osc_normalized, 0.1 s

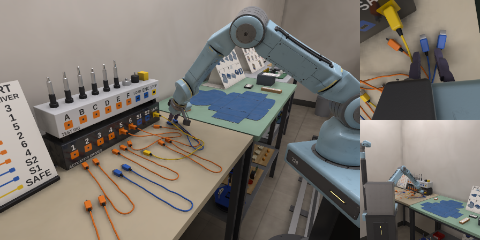R 559 -415 899, 26 -43 -87, -85 -52 0, 27. Base. Camera 733 525 1325, -20 -89 -41, -98 22 1

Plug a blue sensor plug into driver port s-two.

[0.013, -0.022, -0.045, 0.000, -0.001, -0.018, 0.26, 0.000, 0.000, 0.000]
